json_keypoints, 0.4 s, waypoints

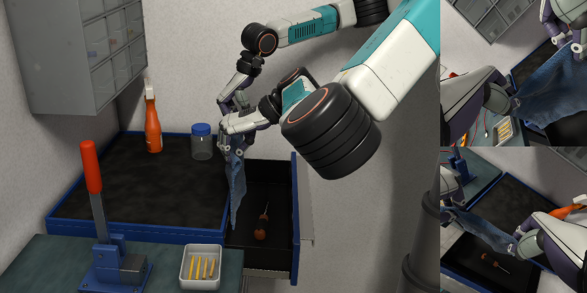R 458 237 329, -35 -4 -94, 74 61 -30, 0, tips 14 41 123, 20 53 121, 4 51 125, -12 48 119, -28 50 106. L 374 350 320, 17 14 -98, -75 -62 -22, 0, tips 15 -39 122, 19 -53 120, 5 -51 124, -13 -48 119, -28 -50 106. Camera -232 933 765, 66 -60 -45, -68 -73 -2
{"right": {"points": [499.5, 241.9, 441.4, 450.6, 230.9, 331.9, 465.4, 243.0, 325.9], "thumb": [14.4, 40.7, 123.0], "index": [20.4, 53.4, 120.6], "middle": [4.4, 51.3, 124.9], "ring": [-12.4, 48.0, 118.9], "little": [-27.8, 50.3, 106.2]}, "left": {"points": [353.4, 333.6, 436.8, 366.0, 343.6, 317.5, 381.0, 356.0, 321.8], "thumb": [15.0, -38.6, 122.2], "index": [19.1, -53.1, 120.4], "middle": [4.6, -50.8, 123.5], "ring": [-12.7, -47.6, 119.1], "little": [-27.6, -50.2, 105.8]}}

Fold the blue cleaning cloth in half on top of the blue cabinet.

{"right": {"points": [518.2, 256.6, 441.0, 478.9, 253.6, 327.2, 494.0, 266.1, 323.4], "thumb": [17.6, 61.7, 113.3], "index": [20.0, 42.5, 116.5], "middle": [4.9, 42.0, 120.4], "little": [-27.7, 50.2, 106.4]}, "left": {"points": [371.1, 347.8, 430.9, 391.2, 363.6, 313.2, 405.9, 375.8, 319.1], "thumb": [19.4, -69.1, 105.9], "index": [20.0, -36.0, 113.3], "middle": [5.0, -41.1, 118.6], "ring": [-12.6, -48.0, 118.9], "little": [-27.7, -50.3, 105.8]}}
